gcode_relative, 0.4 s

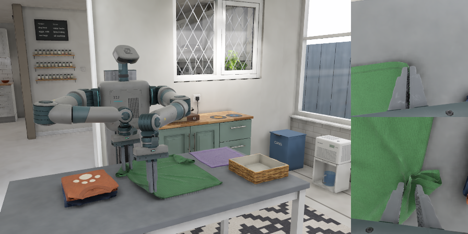R 504 -62 28, 0 1 -100, 20 -98 0, 23. L 805 -7 41, 16 -2 -99, 13 -99 4, 3. Base. Camera 1800 -228 517, -94 30 -19, 31 95 -1

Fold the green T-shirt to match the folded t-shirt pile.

T1 G91 G1 X3.2 Y-5.3 Z9.4 A-0.6 B-0.1 C-0.5 S27.6
T2 G91 G1 X0.0 Y0.0 Z0.0 A0.0 B0.0 C0.0 S2.4
